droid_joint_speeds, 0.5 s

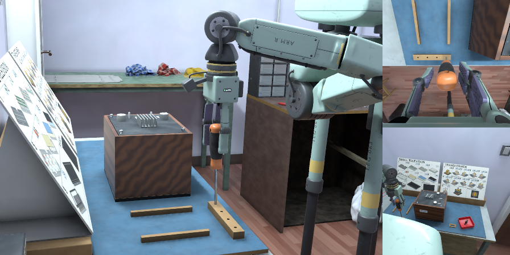R joints -94 107 69 119 64 100 -32, 555 191 175, -1 0 -100, 3 -100 0, 56. Torso joints 612. Base. Camera 868 1120 441, -25 -94 -24, -97 25 4

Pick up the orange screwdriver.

[-0.01, -0.06, 0.10, 0.08, 0.10, -0.08, -0.02, 0.53, 0.000, 0.000, 0.000, 0.000]
